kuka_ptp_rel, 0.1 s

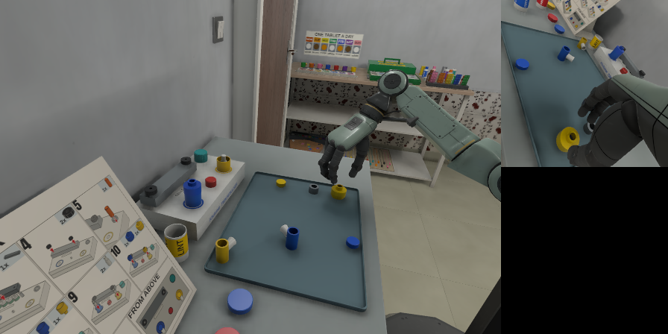R joints 48 -3 118 37 -102 -65, 409 -175 879, 1 0 -100, 87 49 1, 50, tips 20 21 149, 31 91 150, 8 91 149, -13 49 79. Torso joints 691. Base. Camera 581 572 1291, 10 -87 -49, -99 -13 4

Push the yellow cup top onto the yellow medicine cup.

PTP_REL {A1 0.00, A2 -0.10, A3 -0.25, A4 -0.05, A5 0.28, A6 -0.21}
GRIP(50.8)
